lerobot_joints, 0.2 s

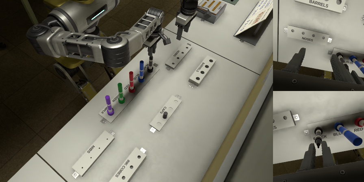R joints 100 -12 -100 92 -80 78 -79, 296 139 149, 0 0 -100, 0 -100 0, 16. L joints 117 66 -110 118 -78 89 -130, 376 277 213, 0 0 -100, 0 -100 0, 60. Torso joints 363. Base. Camera 667 -479 906, -33 43 -84, 80 60 0
{"right_j1.pos": 100.1, "right_j2.pos": -11.7, "right_j3.pos": -99.8, "right_j4.pos": 91.7, "right_j5.pos": -80.2, "right_j6.pos": 77.8, "right_j7.pos": -78.6, "right_grip.pos": 14, "left_j1.pos": 116.9, "left_j2.pos": 66.0, "left_j3.pos": -110.5, "left_j4.pos": 118.2, "left_j5.pos": -78.5, "left_j6.pos": 88.6, "left_j7.pos": -130.1, "left_grip.pos": 54, "t1.pos": 363.4, "forward.pos": 0.0, "left.pos": 0.0, "turn_left.pos": 0.0}

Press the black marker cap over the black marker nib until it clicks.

{"right_j1.pos": 101.4, "right_j2.pos": -11.2, "right_j3.pos": -98.2, "right_j4.pos": 91.8, "right_j5.pos": -79.0, "right_j6.pos": 79.1, "right_j7.pos": -78.9, "right_grip.pos": 14, "left_j1.pos": 116.9, "left_j2.pos": 66.0, "left_j3.pos": -110.5, "left_j4.pos": 118.2, "left_j5.pos": -78.5, "left_j6.pos": 88.6, "left_j7.pos": -130.1, "left_grip.pos": 54, "t1.pos": 363.4, "forward.pos": 0.0, "left.pos": 0.0, "turn_left.pos": 0.0}
